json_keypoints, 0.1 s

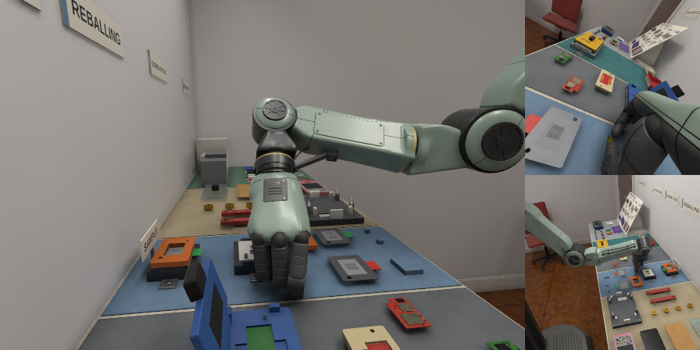R 643 -41 -3, -8 1 -100, 32 95 -2, 3, tips 22 40 129, 24 71 130, 8 53 86, -13 49 76. Base. Camera 764 299 234, -21 -96 -20, -98 22 -2
{"arm": {"points": [653.1, -42.7, 116.8, 639.4, -52.2, -2.6, 646.6, -30.8, -3.0], "thumb": [22.0, 40.3, 128.7], "index": [24.1, 71.5, 130.3], "middle": [8.3, 52.6, 85.9], "ring": [-13.5, 48.6, 76.0]}, "base": [0.0, 0.0, 0.000]}

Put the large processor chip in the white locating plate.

{"arm": {"points": [652.8, -43.8, 114.7, 639.0, -52.6, -4.6, 645.6, -33.0, -5.1], "thumb": [22.1, 41.3, 128.6], "index": [24.2, 69.6, 130.3], "middle": [8.2, 52.5, 85.1], "ring": [-13.5, 48.6, 76.3]}, "base": [-0.1, 0.0, 0.000]}
